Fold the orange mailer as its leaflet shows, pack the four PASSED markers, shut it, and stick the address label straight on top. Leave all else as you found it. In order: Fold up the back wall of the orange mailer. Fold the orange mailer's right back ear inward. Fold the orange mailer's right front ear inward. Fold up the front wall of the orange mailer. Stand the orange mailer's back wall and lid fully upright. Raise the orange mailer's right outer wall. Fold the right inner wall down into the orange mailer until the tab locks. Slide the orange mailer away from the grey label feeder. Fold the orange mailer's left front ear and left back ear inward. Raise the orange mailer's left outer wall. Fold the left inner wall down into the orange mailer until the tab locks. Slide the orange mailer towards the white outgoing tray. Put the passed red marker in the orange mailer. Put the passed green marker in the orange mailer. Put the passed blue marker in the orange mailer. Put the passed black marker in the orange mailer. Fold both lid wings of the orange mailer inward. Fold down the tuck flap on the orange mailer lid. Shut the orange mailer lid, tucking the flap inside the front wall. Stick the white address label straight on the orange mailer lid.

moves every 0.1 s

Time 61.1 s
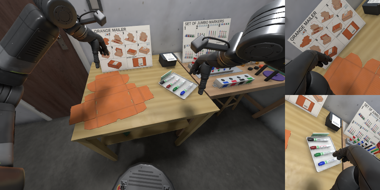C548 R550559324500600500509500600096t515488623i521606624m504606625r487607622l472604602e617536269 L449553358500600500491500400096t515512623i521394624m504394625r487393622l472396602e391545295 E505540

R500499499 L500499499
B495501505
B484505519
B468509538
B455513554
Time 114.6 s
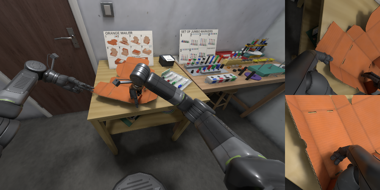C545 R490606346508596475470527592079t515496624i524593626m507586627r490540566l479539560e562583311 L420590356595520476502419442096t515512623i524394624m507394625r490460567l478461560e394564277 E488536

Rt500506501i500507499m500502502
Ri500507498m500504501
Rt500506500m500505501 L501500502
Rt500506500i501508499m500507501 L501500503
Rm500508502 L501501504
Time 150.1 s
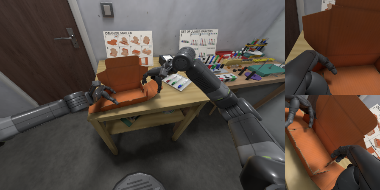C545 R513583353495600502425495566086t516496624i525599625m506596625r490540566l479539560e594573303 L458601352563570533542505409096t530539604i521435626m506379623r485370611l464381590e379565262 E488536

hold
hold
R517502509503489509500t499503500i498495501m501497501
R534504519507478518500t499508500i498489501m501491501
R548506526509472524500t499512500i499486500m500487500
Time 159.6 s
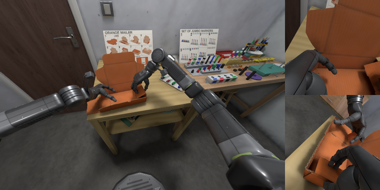C545 R499597358503600502404504472034t515522624i523570624m506571623r489543557l478542551e568572313 L458598353574562527545485412096t515536606i521435626m509362615r481359601l464381590e378564261 E488536

Rt502519495i500493499m500494500r501498504l500499502 L504501490501504499500r503504505
Rt500504500i500500501m500499502r500498508l501497505 L505502486501505500500
Rt500501500i500501501m500501502r500499504l501498506 L506502485500505501500r501502502e497497496
Ri500502501m499502503r500500502 L506504488501504504500r501502502e498497498
Rt501506499r500500502l500501503 L505505492502503505500r501502502
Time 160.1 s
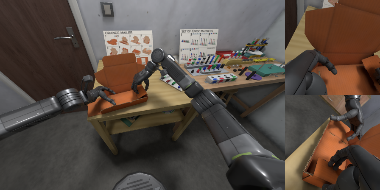C545 R499597359504600502404505472039t515516625i524571625m507570624r490541563l479539558e568571314 L459599348574563524540488409096t515536606i521435626m510361615r484364606l464381590e377564258 E488536

Rt501508499l500500502 L505504495502502504500
Rt501510499m500503503r500500502
Rt501509499i500499500r500499502 Lr500499499
Rt501512498i500496499m500499500r500499500l501500499 Lr499498497
Rt501517497i499494499m500497499r500500497l501500497 Lr499497496
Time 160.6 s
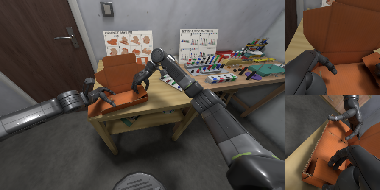C545 R499597359505600503404505472039t515516625i524570625m506570624r490540566l479539560e568571314 L459600347572565525540491409096t515536606i521435626m510361615r485364606l464381590e377564258 E488536

Rt501520497i499494499m500495499 Lr499498498
Rt502522496i499495499m499494499r500500497l501500497 Lr500500501
Rr500500497l501501497 L504502497501500500500
Rt501519496i500496499m500495499 L504503495503498501500
Rt501518497r500500497l500500498 L504505495505498503500r500502502
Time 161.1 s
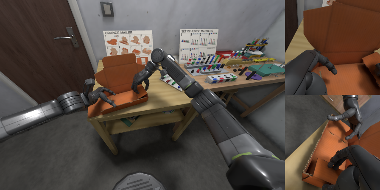C545 R499597359505600503404505472037t514517625i523567625m506570624r490540561l479540555e568571314 L459600346571565527541493409096t516537606i521435626m510361615r484362605l464381590e376565258 E488536

Rt502517497i500497499r500501497l500500498 L504508496507498505500r500503502
Rt502516497m499496499l500500498 L503511498508498506500m501502502
Rm499496500r500501498l500501498 L502513499508498508500t493499500m502500500r501501500
Rt502518497 L502513500507498508500t492498502m502504503r500499499
Rt502521496i499496499m500494499r500501499l500501499 Lr500498499
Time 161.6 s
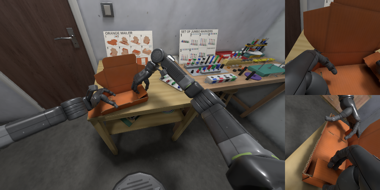C545 R499597359505600503404505472037t514516625i523566624m506570624r490541557l479540552e568571314 L459601347566567535544504410096t527539604i521435626m509361615r485365607l464381590e377569258 E488536

Rt502522496l500501499
Rr499501499
Rt502521496r499501499
L502512500504499504500m495507504r500509506
Lm495511507r501512508
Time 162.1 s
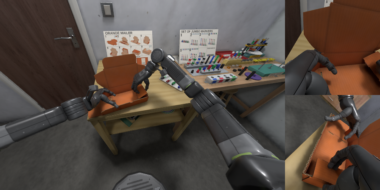C545 R499597359505600503404505472036t514517625i523566624m507570624r490543556l478541551e567571314 L459601346566567535544504410096t528538604i521435626m506364617r485369610l464381590e377569258 E488536

Lr501515509
Lm498509505r500504503
Lr500497498
Lr500491495
Lr500494496
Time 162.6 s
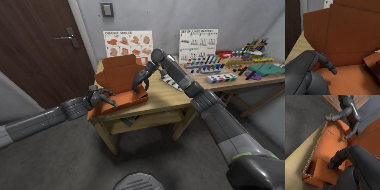C545 R499597359505600503404505472036t514517625i523566624m507570624r490543556l478541551e567571314 L459601346565567535544504410096t528538604i521435626m503368619r485370611l464381590e377569258 E488536

hold
hold
hold
R506501500495493510500t502520497i500498500r500501500
R511499500491488521500t502517497i500499500m499496500r500500501l500500501
R512499501489490527500t502509499i501505501m500502501r500499502l500499503
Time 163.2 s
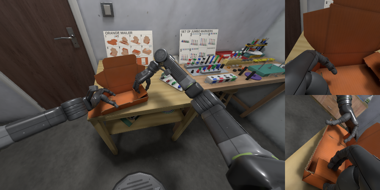C545 R501597359492600497407491465030t514521624i523565624m506567624r490543556l478541551e568573313 L459601346565567535544505410096t529539604i521435626m503368619r485369610l464381590e377569258 E488536

R508500502489496528500t501498500i501510501m500508501r500498505l501498507
R507501502488499528500t501495500i501510501m500508501r500498508l501499504
R507502502489500525500t501496500m500507501
R506502502492500516500t501498500m500504501r500500504l500500502
R503501501497500507500m500503500r500500502 L500511501
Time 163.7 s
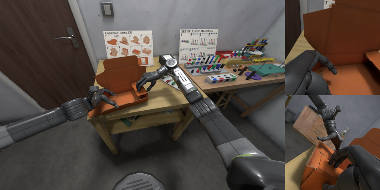C545 R502596359453586480421449467045t515516624i524576625m506578625r490540565l478540557e568581310 L459601346565567535544505410096t529538604i521435626m503369619r485369610l464381590e377569258 E488536

Rm500501500
Rm500499500l501500501
Rt501501500m500498500
Rt501506500i499497500 Lm501511505r500502502
Rt500508499i499496499m500497499r500500498l500500499
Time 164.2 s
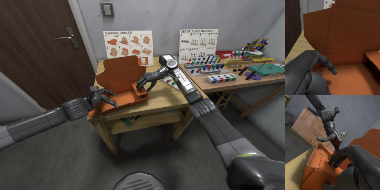C545 R502597359452585480421448467044t515517624i524575625m506577625r490540566l479540559e568581310 L459601346565567536544505410096t529538604i521435626m503370620r485370611l464381590e377569258 E488536

Rt500508499m500497499r500500497l500500498 Lr500502501
R500500500i500497499m500497499r500500497l500500498 Lm501509504
Rt500507499i500498500r500500497l500500498
Rt500505499r500500497l501501498
Rt500504500i500499501m500499501l501501498
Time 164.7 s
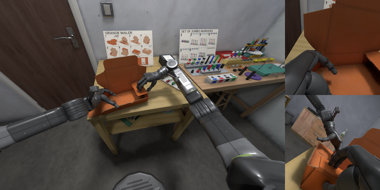C545 R502597359452585480421448467040t515519624i523573625m506575625r490540561l479540555e568581310 L459601346565567536544505410096t530539603i521435626m503372620r485371611l464381590e377569258 E488536

Rt500502500m500500501r500501498
Ri501500500m500501500r500501500
Rt500502500l500499501
Rt499501500i500501500r500500502l500499502
Rr500500502l500499502
Rr500500502l500500502
Lt478494508
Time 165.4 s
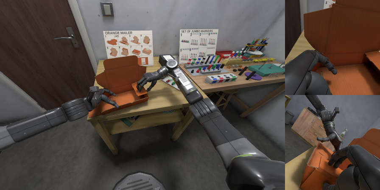C545 R502597359452585480421448467042t515518624i524574625m506576625r490541563l479539557e568581310 L459601346565567536544505410096t531539603i521435626m504372620r485371611l464381590e377569258 E488536

Rt500501500r500500501 Lt477489511
Rl501500501
Rr500500501
hold
hold
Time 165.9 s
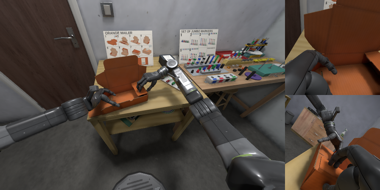C545 R502597359452585480421448467043t514517624i524574625m506576625r490541564l479540558e568581310 L459601346565567536544505410096t530531613i521435626m503373621r485371611l464381590e377569258 E488536

hold
hold
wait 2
R497504502503500493500t501509499i500497500m500497500
R495509503506499485500r500500499
R494512502508499480500i500496499l500500499e497487505
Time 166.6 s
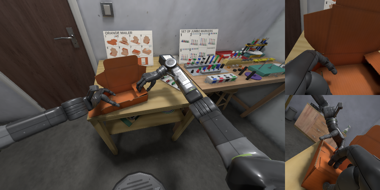C545 R502598360457588482419453465039t515520624i524573626m506575625r490541564l479540558e567579311 L459601346565567536544505410096t529531613i521435626m503373621r485371611l464381590e377569258 E488536

R495514500509500479500e500489504
R496513499509500480500e501491503
R497510499509500480500t500506499i500498500m500498500
R499508500508500481500t500507499i500497500r500500499
R500506500508500483500t500507499i499496500m500497499
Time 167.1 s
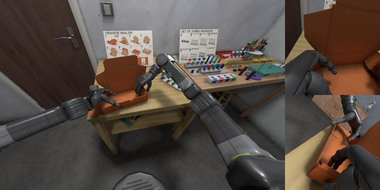C545 R502604361493600497408493460032t515524624i524570625m506572625r490541562l479540557e567574314 L459601346565567536544504411096t529531613i521435626m503373621r485371611l464381590e377569258 E488536

R501506500506500487500t500507499i499495499m500497499l500500499
R501505500504500490500t500508498i499495499m500496499
R501505500503500492500t500509499m500496500
R501505500503500493500t500509499i500496500r499500500
R501504500502500494500t500510498i500496500m500497500
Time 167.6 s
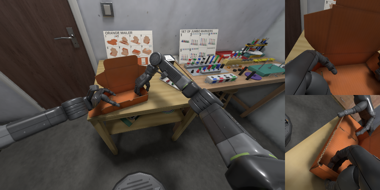C545 R503605361511599505409512460022t515529624i523565624m506566624r490541561l479540556e565571315 L459601347565567535544504410096t529531613i521435626m503373621r485371611l464381590e377569258 E488536

R502504500501500495500t501512497i500494499m500496499l500500499
Rt501514496i500494499m500495499
R502503501t501515496i500494499m500496499
R503503501t501516496m500496499
Rt501518495i499494499m500496499r501500500
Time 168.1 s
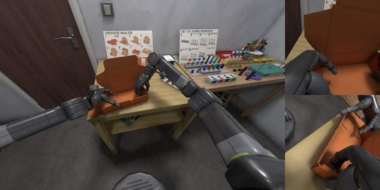C545 R503605361516598507410517460014t515531623i524561624m506561623r490542560l478540555e564570315 L459601347565567535544504411096t529531613i521435626m503373621r485371611l464381590e377569258 E488536

R503503501499501500500t502519494i499493498m499495499l501501499
Rt502521493i499492497m499495498
Ri499492497m500494498r500499499
Rt502522492
Rt502524491i498492498l500500499
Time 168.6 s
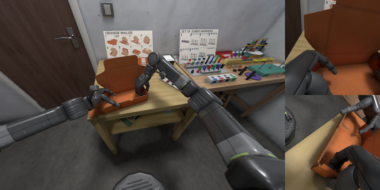C545 R503605361517598507410518460011t515532623i524559624m506559623r490543560l479541554e564570315 L459601347565567536544504411096t529531613i521435626m503373621r485371611l464381590e377569258 E488536

R502502500m499494497r500499499
R501501500t502525490i499492497
R500500500t503526489i499491497m499494497
Rt503527489m500493497r500499499
Rt503528488i498491496l500500499
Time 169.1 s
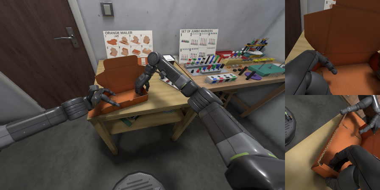C545 R503605361517598507410518460009t515533623i523557624m506557622r490543559l478541553e564570315 L459601346565567536544504411096t529531613i521435626m503373621r485371611l464381590e377569258 E488536

Rt503529487
Rt503529487i499491496m500494497r500500499
Rt504529487
Rt504530486m499494497
Rt504530485m499493496l500501499
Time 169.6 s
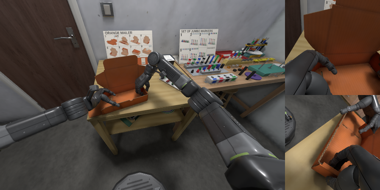C545 R504605361517598507410518461005t515535623i523556623m506556622r490543557l478541552e564570315 L459601346565567536544504411096t529531613i521435626m502373621r485371611l464381590e377569258 E488536

Rt504531484i498491496
R499500499t504532484m500493496
R499500499i498491496m500493496r500499499
Rt504533483i498490496m500492496
Rt505534482r500500499
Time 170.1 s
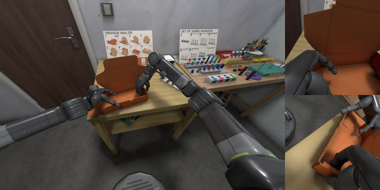C545 R504605362517598507410518461004t515536622i522555623m506555621r490543556l478541551e564570315 L459601346565567536544504411096t529531613i521435626m502373621r485371611l464381590e377569258 E488536

Ri499489495m499491495
Ri499489495
R499500499499500503500
R502502500496500510500
R504503501492500517500l500500499
R506504502490501521500
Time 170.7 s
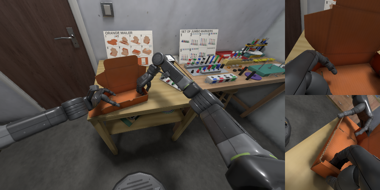C545 R504605362506600503409507459003t515536623i523554623m506554621r490544556l478542551e566572314 L459601347565567536544504411096t529530613i521435626m502373621r485371611l464381590e377569258 E488536

R507508503491501519500t504535481i498491496
R507513502493502512500t504536480m500493496
R507518502t505536481i498489495
R507521502496503500500r500499499
R507522502m499493496
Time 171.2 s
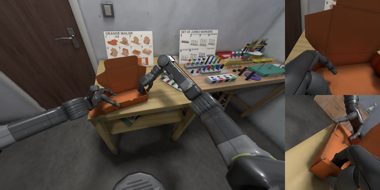C545 R504605363490599499410490458003t516535623i523553623m506554621r490545558l478541551e568575314 L459601347565567536545505411096t529530613i521435626m503373620r485371611l464381590e378569259 E488536

R507522502
hold
hold
hold
hold
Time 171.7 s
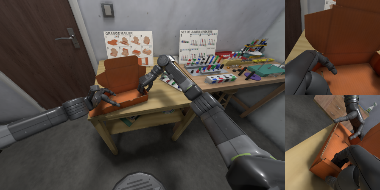C545 R504605363490599499410490458003t516535623i523553623m505554621r490546558l478541551e568575314 L459601347565567536545505411096t529530613i521435626m503372620r485371611l464381590e378569259 E488536

R505511502494502501500t503525490i498493497m500495498r500499499
R503502502t501506498i500498499m500499499r500499500
R501502501498503495500t500499500i500501500m500501500r501500500
R499503500503503487500t500499500r500501500
R497505498506502482500t500498500i500501500m500501500r500500501
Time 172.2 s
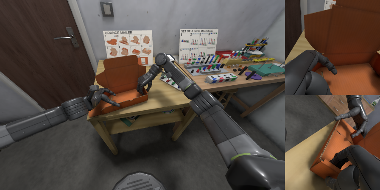C545 R504604362501600501408501460007t515533623i523556623m506556622r490546558l478541550e567574313 L459601346565567536545505411096t529530613i521435626m502372620r485371611l464381590e377569258 E488536

R497505498507501481500i500502500m500502500e492487505
R498504499504500487500t500498500
R500502500502500494500m500502500
hold
hold
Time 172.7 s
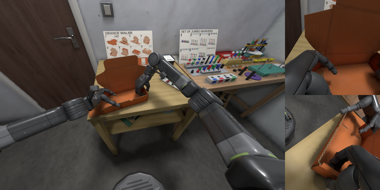C545 R504606362516598507410517461013t515530623i523558623m506558622r490545558l478541550e565570315 L459601346565567536545505411096t529530613i521435626m503373620r485371611l464381590e377569258 E488536

Rt500501501i500506502m501504504r500495508l501498509
Rt500503501m501502504
Rt500504500m500500502
Rt500506498i500498499m500498498r500499502
Rt502520493i499490497m499492495r500500499l500500499
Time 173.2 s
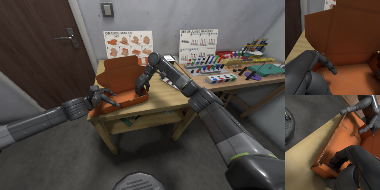C545 R503605362516598507410517460015t515531624i523562625m506561624r490541564l478539559e565570315 L459601347565567536545505411096t529530613i521435626m503373621r485371611l464381590e378569258 E488536

Rt504533485i498483494m499485492r500500497l501500497
Rt505540479i497483493m499484492r500500497
Ri498489495m500490495r500501498l501501497
Rt505540478i499492497m500493497r500501498
Rl500500498
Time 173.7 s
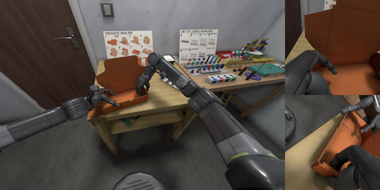C545 R504606362517598508410519460003t516535623i522553622m506553621r490545562l479540555e564570315 L459601347565567536545505411096t529530613i521435626m503373621r485371611l464381590e377569258 E488536

Rt505539479m499491497r500500498l500500498
Rm499491496l500500498
Ri498490496l500501498
hold
R501502500497501505500t503532485i499493497m499493497r500499499l500501498
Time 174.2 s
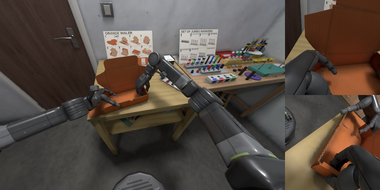C545 R504605362516598507410517460003t515535623i522554623m506554622r490546560l479541552e565570315 L459601347565567536545505411096t529530613i521435626m503373621r485371611l464381590e377569258 E488536

R503502501494501512500t503527488i500495498m500495498
R505503502492501518500t502524490i500497499m500497499r500499499l500501499
R507505503490501521500t502522491i500499499m500499500
R508509503491501517500t501521492i500501500m500501500
R507514503t501520493
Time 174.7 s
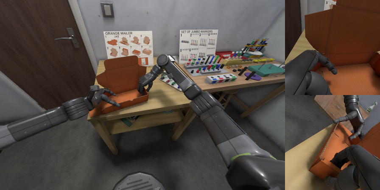C545 R504605362489599497410489458007t516533624i523556623m506555623r489546560l478542551e567575314 L459601347565567536545505411096t529530613i521435626m503373620r485371611l464381590e378569259 E488536

R506519502t501518494i499497499m500498499
R507522502i499497499
R507523502496503499500t501517494
Rm500498499
hold
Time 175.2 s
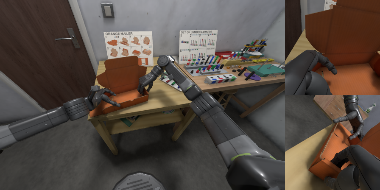C544 R504605363489599499410489458007t517533624i523555623m506555623r489546559l478542551e568575314 L460601347565567536545505411096t529530613i521435626m503372620r485371611l464381590e378570260 E488536

R507522503495502499500
hold
hold
R507517502495503500500t500516494
R507512501494504501500
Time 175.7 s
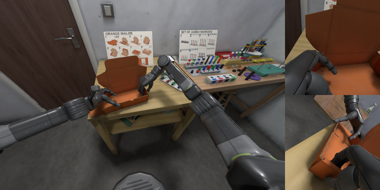C545 R505605363489599499410490458007t517533624i523556623m506555623r489546559l478542551e568575314 L460601347565567536545505411096t530530613i521435626m503372620r485371611l464381590e378570260 E488536

R506506500i500498499
R504501500494503502500t500516495
R502500500t501516495i499496499m500497499r500499499
R501501500m500496498
Rm499495498r500499499
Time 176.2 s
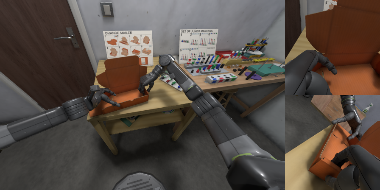C545 R505604362487599495409486461005t516535624i522555624m506556623r489546558l478542551e569576313 L460601346565567536544505411096t529530613i521435626m504373621r485371611l464381590e377569258 E488536

Rt501515495i500495498
hold
Ri500496499 Lt469494502
Rt501516495 Lt469493503
hold
hold
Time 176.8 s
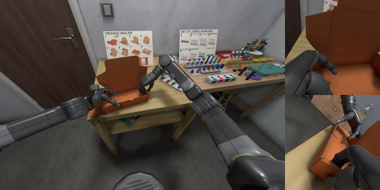C545 R505604362487599495409486461005t516535624i523555624m505555623r489545558l478542551e568576313 L460600347565567535544504411096t524527616i521435626m503373621r485371611l464381590e377569259 E488536

hold
hold
Ri499495498r500499499 Lt489497500m499514507
hold
Lt496500499
